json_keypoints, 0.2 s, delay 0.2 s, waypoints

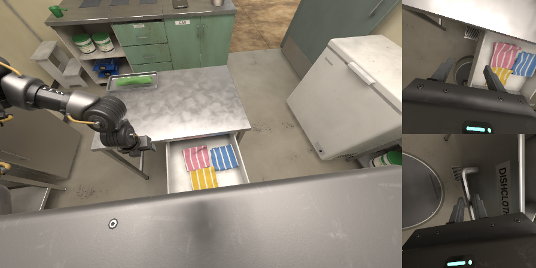R 135 -68 727, 65 27 -71, 73 2 68, 23. L 395 210 950, 18 -4 -98, 3 -100 5, 72. Base. Head -7 60. Camera 116 -8 1535, 49 -6 -87, -12 -99 0
{"right": {"points": [56.9, -100.6, 812.0, 119.0, -68.4, 712.2, 150.4, -67.5, 741.1]}, "left": {"points": [373.7, 215.1, 1068.0, 396.5, 164.4, 952.1, 393.4, 256.4, 947.9]}, "base": [0.0, 0.0, 0.000], "head": [-0.122, 1.050]}

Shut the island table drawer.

{"right": {"points": [56.5, -101.5, 813.5, 121.3, -68.7, 716.4, 146.7, -67.8, 739.9]}, "left": {"points": [375.6, 231.6, 1079.7, 398.3, 180.8, 963.1, 395.1, 276.9, 960.2]}, "base": [0.2, 0.0, -0.001]}
